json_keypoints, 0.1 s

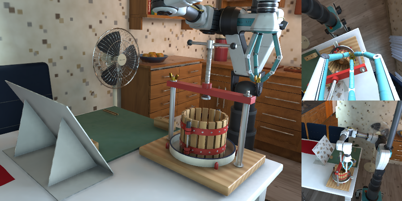R 367 153 1070, 1 0 -100, 83 55 1, 15, tips 0 -11 199, 12 8 199, -13 8 199. Base. Camera 1263 419 1234, -75 -60 -28, -63 78 2
{"arm": {"points": [365.0, 152.7, 1189.8, 352.1, 143.5, 1069.6, 381.1, 162.7, 1070.0], "thumb": [0.0, -11.4, 198.8], "index": [11.8, 8.2, 199.2], "middle": [-13.5, 8.0, 199.1]}, "base": [0.0, 0.0, 0.000]}

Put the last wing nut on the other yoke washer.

{"arm": {"points": [434.3, 161.8, 1189.1, 429.9, 157.3, 1068.9, 445.0, 170.9, 1069.5], "thumb": [0.0, -2.3, 195.8], "index": [-1.8, 1.4, 194.2], "middle": [1.0, 0.2, 193.7]}, "base": [0.0, -0.1, 0.000]}
